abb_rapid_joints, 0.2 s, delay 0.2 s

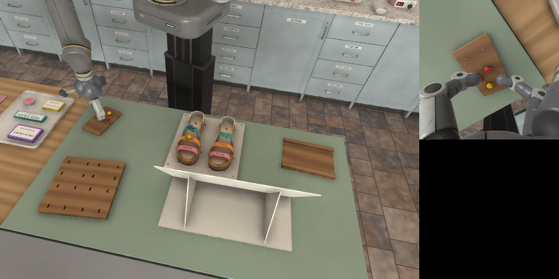R joints 20 54 1 127 33 -2 64, 409 -117 49, 0 0 -100, -42 -91 0, 28, tips 0 -27 158, 30 125 157, 0 24 160, -30 125 157. Torso joints 959. Base. Camera 919 665 847, -59 -30 -75, -51 86 6
MoveAbsJ [20.0,54.0,1.4,127.3,32.8,-2.0,64.0], vmax, fine, tool0;
g_MoveTo 27.9;
Set_thumb [0.0,-27.1,158.1];
Set_index [30.3,124.8,156.7];
Set_middle [0.0,24.1,160.4];
Set_ring [-30.3,124.8,156.8];
Set_torso [958.6];
Set_base [0.0,0.0,0.0];

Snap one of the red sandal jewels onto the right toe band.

MoveAbsJ [20.2,58.2,2.0,125.0,33.5,-4.2,64.6], vmax, fine, tool0;
g_MoveTo 27.7;
Set_thumb [0.0,-27.5,158.0];
Set_index [30.3,124.3,157.0];
Set_middle [0.0,24.2,160.3];
Set_ring [-30.3,124.7,156.9];
Set_base [0.1,0.0,0.0];
